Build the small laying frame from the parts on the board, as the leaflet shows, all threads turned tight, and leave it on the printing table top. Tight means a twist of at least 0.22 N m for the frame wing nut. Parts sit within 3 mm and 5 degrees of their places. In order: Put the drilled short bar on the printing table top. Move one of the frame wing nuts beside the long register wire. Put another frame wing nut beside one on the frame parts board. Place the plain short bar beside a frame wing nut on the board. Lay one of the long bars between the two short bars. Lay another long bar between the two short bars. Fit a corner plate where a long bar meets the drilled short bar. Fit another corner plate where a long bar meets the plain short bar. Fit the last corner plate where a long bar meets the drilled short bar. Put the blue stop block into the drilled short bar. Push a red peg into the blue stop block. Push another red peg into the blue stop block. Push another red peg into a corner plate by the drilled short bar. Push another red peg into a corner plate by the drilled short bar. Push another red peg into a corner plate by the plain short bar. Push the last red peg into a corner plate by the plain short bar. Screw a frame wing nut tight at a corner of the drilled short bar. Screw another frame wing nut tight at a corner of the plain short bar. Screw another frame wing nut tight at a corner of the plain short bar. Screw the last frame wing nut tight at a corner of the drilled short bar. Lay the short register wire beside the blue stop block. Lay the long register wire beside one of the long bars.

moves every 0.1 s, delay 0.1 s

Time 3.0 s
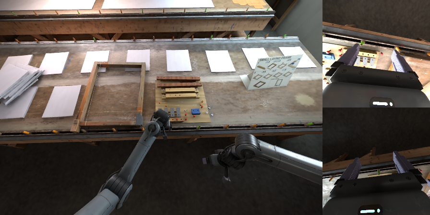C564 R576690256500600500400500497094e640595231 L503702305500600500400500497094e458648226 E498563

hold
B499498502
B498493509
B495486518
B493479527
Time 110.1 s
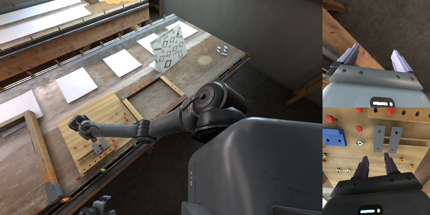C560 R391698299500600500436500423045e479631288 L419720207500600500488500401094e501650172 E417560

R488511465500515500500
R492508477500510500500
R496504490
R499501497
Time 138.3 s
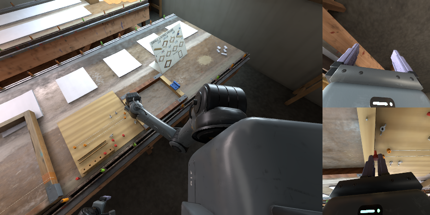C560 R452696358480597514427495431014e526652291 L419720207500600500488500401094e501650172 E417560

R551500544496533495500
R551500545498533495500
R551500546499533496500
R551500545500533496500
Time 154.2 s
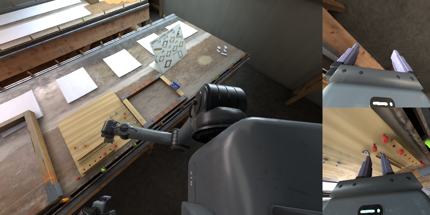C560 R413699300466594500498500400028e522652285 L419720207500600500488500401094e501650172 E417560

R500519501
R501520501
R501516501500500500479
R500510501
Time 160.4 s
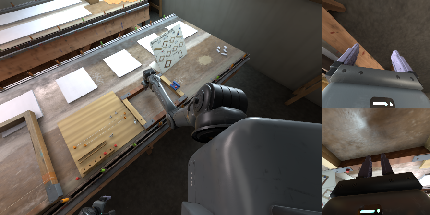C560 R466700401482596523425501433028e519648309 L419720207500600500488500401094e501650172 E417560

R475501442499486500500
R475501442498486500500
R475500442498486500500
R475499442499486500500
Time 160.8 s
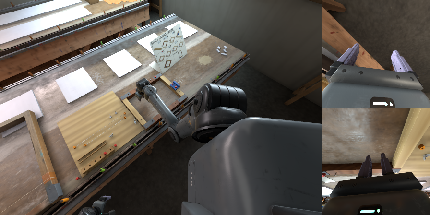C560 R455700375478596517441500419028e522651295 L419720207500600500488500401094e501650172 E417560

R476500441499486500500
R476500441499486501500
R476500442500487501500
R475500442500487501500
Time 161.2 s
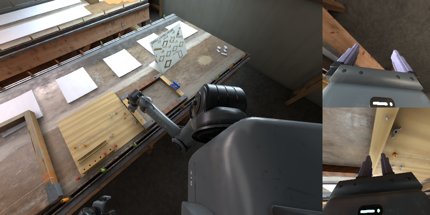C560 R444700349474596512459500409028e528652286 L419720207500600500488500401094e501650172 E417560

R475500443499486501500
R475500443499486502500
R476500442500486502500
R476500441500486502500
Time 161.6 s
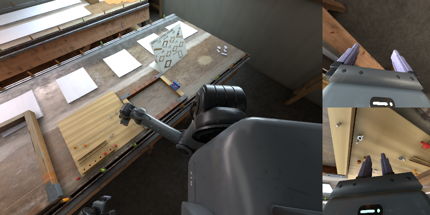C560 R433700323470595506480499402028e532652283 L419720207500600500488500401094e501650172 E417560

R476499442500486502500
R476499445500487502500
R478500449500488502500
R483500461500491502500
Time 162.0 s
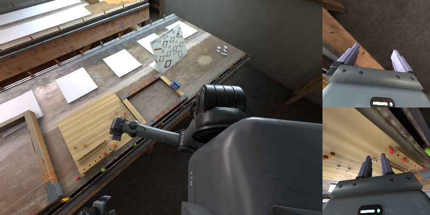C560 R423700299467595500500500400028e530652284 L419720207500600500488500401094e501650172 E417560

R489499474500494502500
R495499487500497501500
hold
hold
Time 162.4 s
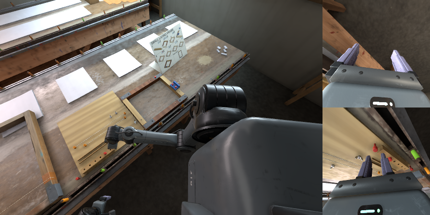C560 R420699292466594498505500400028e529652285 L419720207500600500488500401094e501650172 E417560

hold
R500510500
R500519501500499500500
R501521501
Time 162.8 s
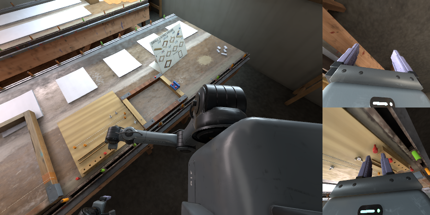C560 R420705292466594498506500400028e529652285 L419720207500600500488500401094e501650172 E417560

R500517500500500500479
R500510500
hold
hold
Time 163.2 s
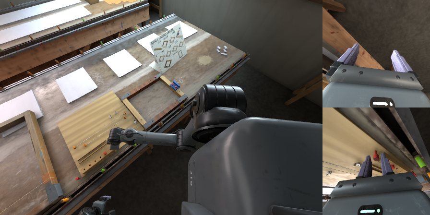C560 R420708292466594498506500400020e529652285 L419720207500600500488500401094e501650172 E417560

hold
hold
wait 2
R500486500
R500471500
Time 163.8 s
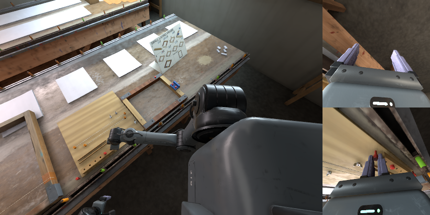C560 R420708292466594498506500400014e529652285 L419720207500600500488500401094e501650172 E417560

R501456503499502500500
R503447509499505499500
R509448522497512498500
R514456537496519498500
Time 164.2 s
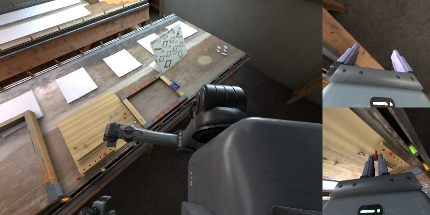C560 R421687295466594499500499400014e528652283 L419720207500600500488500401094e501650172 E417560

R520473548495526497500
R524488557494531497500
R528496560494532497500
R531500557495531497500
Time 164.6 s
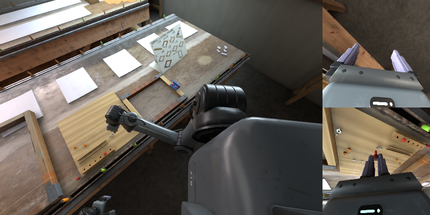C560 R430677317470595503460490409014e527652284 L419720207500600500488500401094e501650172 E417560

R534501556497529498500
R537501554498527498500
R541501552499525498500
R545500549499524498500
